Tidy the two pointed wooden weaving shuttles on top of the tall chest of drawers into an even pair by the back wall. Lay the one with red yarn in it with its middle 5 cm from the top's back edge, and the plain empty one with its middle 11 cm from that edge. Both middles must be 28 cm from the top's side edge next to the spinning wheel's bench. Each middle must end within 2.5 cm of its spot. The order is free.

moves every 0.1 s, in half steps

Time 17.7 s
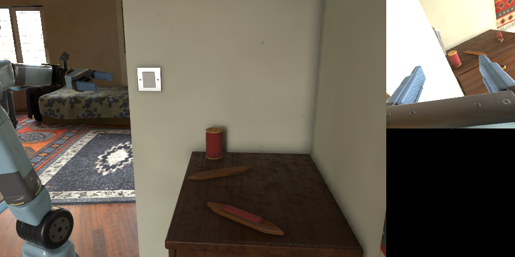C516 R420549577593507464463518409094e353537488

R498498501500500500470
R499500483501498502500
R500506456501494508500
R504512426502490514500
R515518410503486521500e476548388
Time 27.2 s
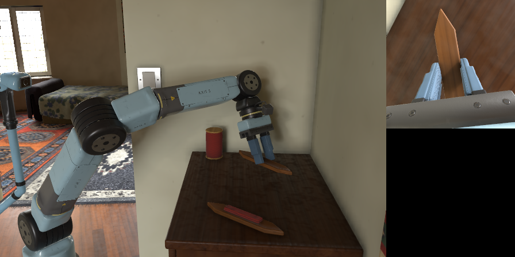C516 R552598501523590464415500447035e438559473

R514498476498538501500
R514498476498538501500
R514498478500540500500
R514498478500540500500
R514500478500540500500
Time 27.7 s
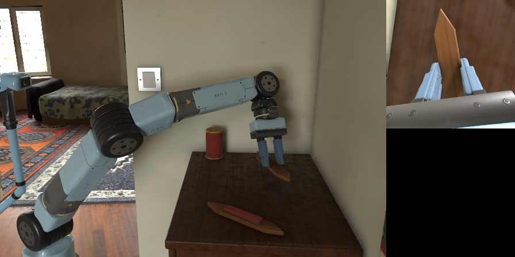C516 R556598494508590458402500480035e448564479

R514502478499540498500
R517504475499538498500
R521508473500536500500
R528520465498526501500
R534530463498514501500
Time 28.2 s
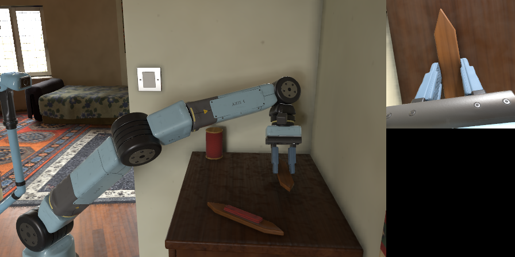C516 R563602486495590456401500510035e460572483

R525534472
R512532488
R503522497
R500514500
R496504502
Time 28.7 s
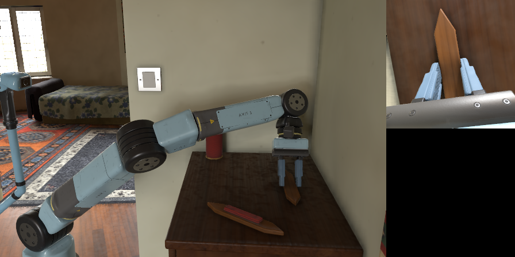C516 R566609484495590456401500511035e463576481

R497500499500500500510
R498498501500500500508
R498498501
hold
hold
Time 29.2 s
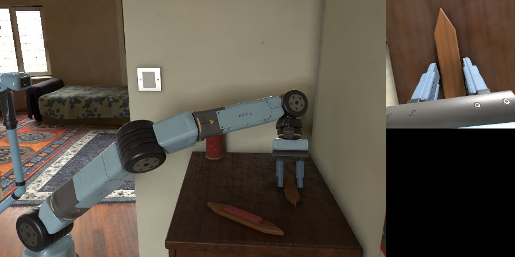C516 R566610484495590456401500511043e463576481

hold
R496470500
R494446496500498500500
R481436482502486499500
R466444463502474499521e446458472
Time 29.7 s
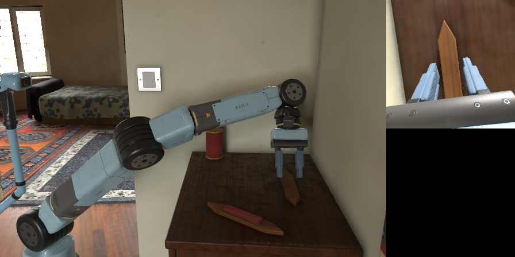C516 R565602482497590457400500507043e461574482

R454454451502468499500
R454468451502464499500
R454478446504464500500
R452480447504464500500
R454488446503464501500
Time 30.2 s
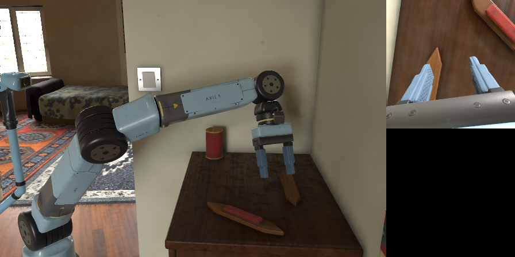C516 R552594467511591461404500472064e441563468

R454492446503462501500
R453496444503462501500
R453496444503464501500
R454500446503464501500
R455506443503464501500
